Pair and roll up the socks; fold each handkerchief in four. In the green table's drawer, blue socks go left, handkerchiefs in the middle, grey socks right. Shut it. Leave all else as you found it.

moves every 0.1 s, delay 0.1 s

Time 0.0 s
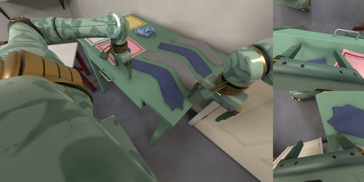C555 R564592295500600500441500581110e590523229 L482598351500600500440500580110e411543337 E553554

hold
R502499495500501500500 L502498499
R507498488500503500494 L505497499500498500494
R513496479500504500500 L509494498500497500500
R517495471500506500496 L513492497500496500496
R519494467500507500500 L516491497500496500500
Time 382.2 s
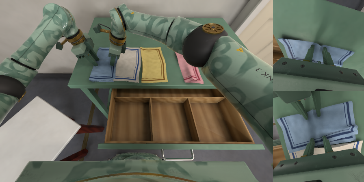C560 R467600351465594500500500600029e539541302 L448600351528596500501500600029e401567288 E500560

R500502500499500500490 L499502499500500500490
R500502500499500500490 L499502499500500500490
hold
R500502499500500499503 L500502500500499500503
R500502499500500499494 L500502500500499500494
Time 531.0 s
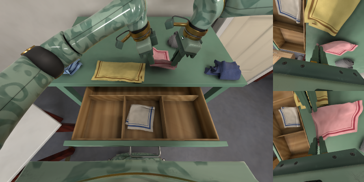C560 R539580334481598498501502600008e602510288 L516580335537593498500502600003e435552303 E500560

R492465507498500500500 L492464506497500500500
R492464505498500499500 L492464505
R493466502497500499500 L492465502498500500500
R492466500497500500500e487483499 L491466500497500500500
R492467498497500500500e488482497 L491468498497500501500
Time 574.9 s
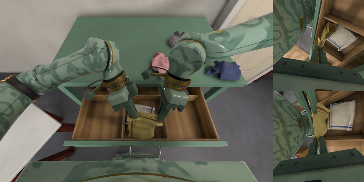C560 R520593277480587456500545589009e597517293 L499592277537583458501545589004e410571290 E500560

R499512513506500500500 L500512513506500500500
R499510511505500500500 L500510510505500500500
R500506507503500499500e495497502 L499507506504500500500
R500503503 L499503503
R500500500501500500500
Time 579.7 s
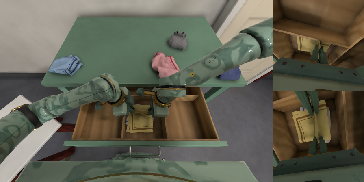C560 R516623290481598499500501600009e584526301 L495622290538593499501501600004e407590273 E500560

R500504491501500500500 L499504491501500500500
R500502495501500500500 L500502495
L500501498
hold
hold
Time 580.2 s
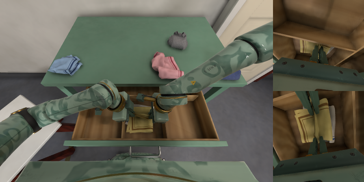C560 R516624287481598500500500600009e584528301 L495623288538593499501500600004e406591271 E500560

hold
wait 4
R500499497498500500540 L500499496499500500540
R500498493496500500540 L500497493497500500540
R500496490496500500540e498496500 L500496490495500500540
R500495488496500500534 L500495488495500500532
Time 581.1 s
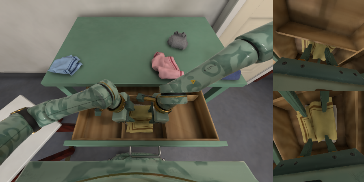C560 R516623285480598496500504600052e584527301 L495622285538592496501505600056e406590272 E500560

R500493488496500500500 L499493488496500500500
R500491489497500500500 L500491490
R500488492 L500489492499501500500
R500488495 L500488494
R500492497 L500491497
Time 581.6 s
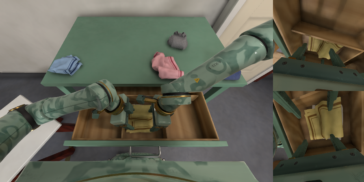C560 R516618280480598492500508600076e585524300 L495617281538592492501508600076e405588274 E500560

hold
hold
L500500500
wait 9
R500501508502500500486 L500501508502500500486
R500504517504500500480 L501504517504500500480e503503499
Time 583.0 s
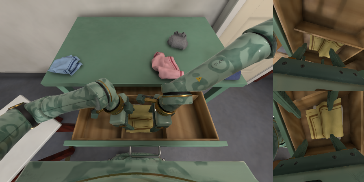C560 R516618280480598492500508600071e585524300 L495617281538592492502508600076e406588275 E500560

R500507520504500500500 L501507520504500500500e504505497
R499510519504500500496 L500510519504499500496
R499513514504500500500 L500513514504499500500
R500515509503500500496 L500514509504500500496
R500512505502500500500 L500513505
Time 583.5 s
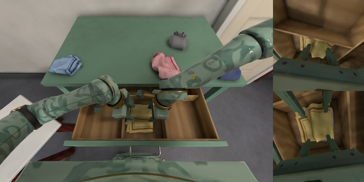C560 R516623289481598499500501600048e584527301 L495622290538593498501501600048e407591272 E500560

R500510503501500500494 L500510503501500500494
R500509502 L500509502
R500508502 L500508502
R500504502 L500505502
R500501501
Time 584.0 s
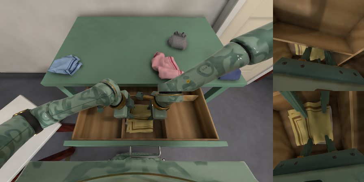C560 R516628291481598500500500600043e583530301 L495628292538593500501500600042e407592270 E500560

hold
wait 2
R500501499 L500501499
R500502499500500500504 L500502499500500500504
R500502498 L500502498
R500500497500500500508 L500500497500500500510
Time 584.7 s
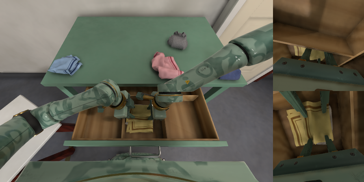C560 R516629291481598500500500600046e583531302 L495628292538593500501500600046e407593269 E500560

R500500496 L500500496
R500500496500500500506 L500500496500500500506
R500500496 L500500496
R500499497 L500499497
R500499498 L500499498
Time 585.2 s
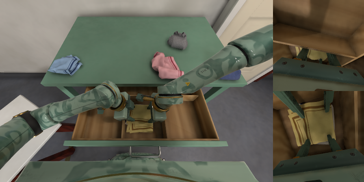C560 R516629290481598500500500600058e583532302 L495628290538593500501500600058e407593269 E500560

hold
L500500499
R500500499500500500503 L500500499500500500503
R500500499500500500503 L500500499500500500503
hold
R500499500500500500497 L500499500500500500497
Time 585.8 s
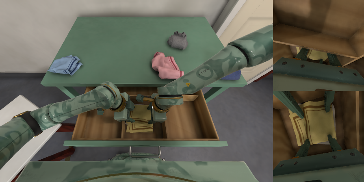C560 R516629289481598500500500600061e583532302 L495628290538593500501500600061e407593269 E500560

hold
hold
hold
R500497499 L500497500
R500493499 L500494500500500501500
R501487500 L501491499500500502500
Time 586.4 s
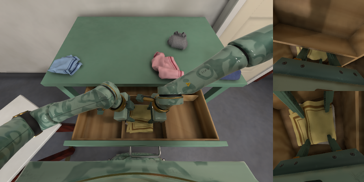C560 R516628289481598500500500600058e583531301 L495627290538593500501500600058e407592270 E500560

R503482500 L502490499500500502497
R505476501 L502493498500500503500
R507471504500500500497 L503495496500500505500
R509467506 L504497495500500506500
R512466507 L504498494500500506497
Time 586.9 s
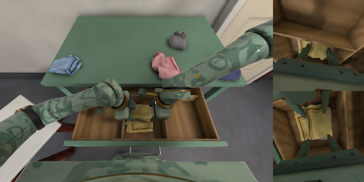C560 R518616290480598500500500600055e589520298 L496624289531595500501500600055e411590275 E500560

R513467509501500499500 L504498494500500506500
R514470510 L504499494500500506500
R518472514501500499500 L504500494499500506500
R523474518502500498497 L505500495500500506500
R527475521503500498500 L505501495500500506500
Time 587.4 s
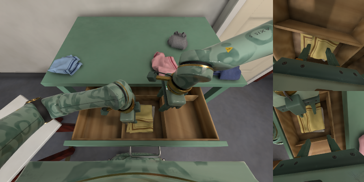C560 R527599297481598502500498600053e601508288 L498624286521598500501500600052e418587281 E500560

R528475523504500498500e527495477 L505502495500500506497
R528477524504500498500e526499478 L505503495500500507500
R527481522503501498500e519498482 L504503496500500507500e516497508
R521486518503500498500e513501487 L503503497500500506500
R514490513504500498497e510505492 L502503498500500506500
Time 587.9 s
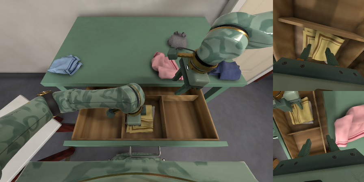C560 R541587308484598508501492600052e613506277 L501625284509600500501500600049e426585285 E500560

R508495507e504505497 L500506498
R503498503e501501499 L500507499500500502500
R500499500500500499500e499500501 L499507499
L500506500
L500504500
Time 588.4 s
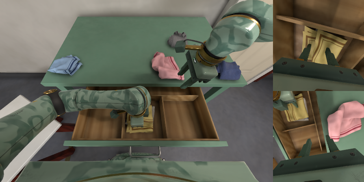C560 R545585311486598510500490599049e614508276 L501628283503600500501500600049e428586285 E500560

hold
hold
hold
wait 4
L500501500
L500502501
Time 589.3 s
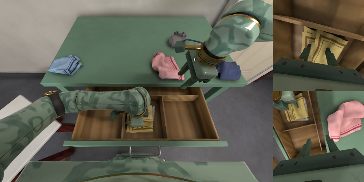C560 R544585311486598510500490599049e614507276 L501629283503600500501500600049e428586285 E500560

hold
hold
L500500500
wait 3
L500501500
hold
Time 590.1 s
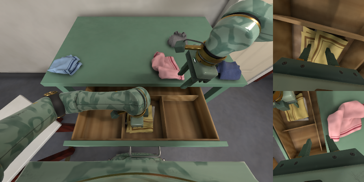C560 R544585311486598510500490599049e614507276 L501630284503600500501500600049e428587285 E500560

L500501499
hold
hold
hold
L500500501500500500495
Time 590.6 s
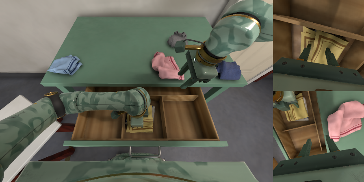C560 R544585311486598510500490599049e614507276 L501630284503600500501500600049e428587284 E500560

L500500503500500500489
L500499503
L500499503500500500490
L500500503500500500490
L500500503
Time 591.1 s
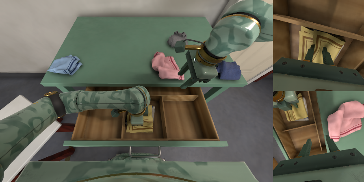C560 R544585311486598510500490599049e614507276 L501630286503600500501500600028e428587285 E500560

L500499502
hold
hold
L500500500
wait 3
L500499501500500500490
L500499502500500500490
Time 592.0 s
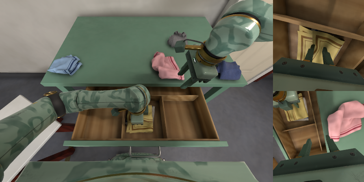C560 R544585311486598510500490599049e614507276 L501630286503600500501500600028e428587285 E500560

L500499502500500500493
L499499502
hold
L500500500
L500500499500500500493
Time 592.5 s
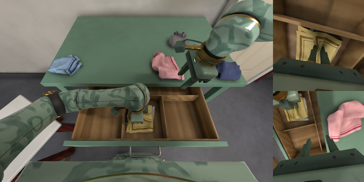C560 R544585311486598510500490599049e614507276 L501630287503600500501500600013e427586285 E500560

L500500499500500500493
L500500500500500500495
L500499500500500500495
L500499500500500500495
hold
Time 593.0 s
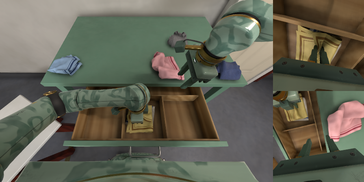C560 R544585311486598510500490599049e614507276 L501630287503600500501500600009e427586285 E500560

hold
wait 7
L500497499
L500493499
L500490499499500500500
L500488498498501500500
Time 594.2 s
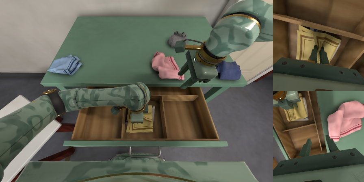C560 R544585311486598510500490599049e614507276 L501628287503600499501501600009e428585287 E500560

L500487495497501500500
L500488491497500500500e501495504
L500492489496500500500
L500496487495500500500
L500499486495500500500
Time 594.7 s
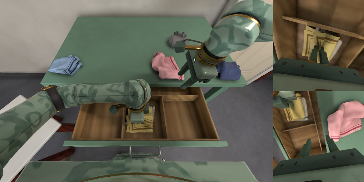C560 R544585311486598510500490599049e614507276 L501623283504600493501507600004e428582289 E500560

L500500485495500500500
L500500487495500500500
L500500491497500500500
L499500494498500500490
hold
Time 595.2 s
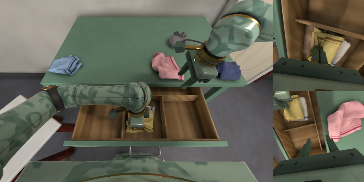C560 R544585311486598510500490599049e614507276 L501623277504599486501514599003e428583288 E500560

hold
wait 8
L500502498
L500506496
L500508496501500500500
L500508497502500500500
